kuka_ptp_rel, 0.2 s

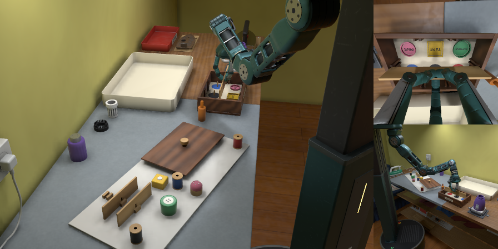R joints 11 35 78 -33 -93 -121, 572 -145 897, 3 5 -100, -23 97 5, 1, tips 0 -7 151, 6 3 151, -11 6 152. Torso joints 685. Base. Camera -584 822 1616, 70 -47 -53, -56 -83 -1

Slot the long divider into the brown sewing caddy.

PTP_REL {A1 -0.01, A2 -0.27, A3 -0.56, A4 0.02, A5 0.70, A6 0.47}
GRIP(2.4)
